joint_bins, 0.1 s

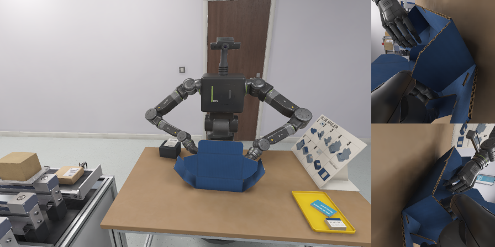R joints 29 51 -66 114 10 -23 -26, 441 -114 54, 82 2 -57, -2 100 0, 47, tips 15 16 124, 21 77 125, 4 78 125, -12 78 122, -27 81 109. L joints 54 48 -87 102 30 -18 -25, 494 111 48, 73 -2 -68, 2 100 -1, 0, tips 11 -38 124, 23 -51 125, 4 -50 125, -13 -49 122, -28 -49 109. Torso joints 350. Base. Camera 1407 0 727, -91 -17 -37, -17 98 -3

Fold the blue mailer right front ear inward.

125 126 129 123 125 132 128 124 128 128 128 128 128 128 128 128 128 128 128 128 128 128 128 128 128 128 128 128 128 128 0 128 128 128 128 128 128 128 128 128 128 128 128 128 128 128 128 128 128 128
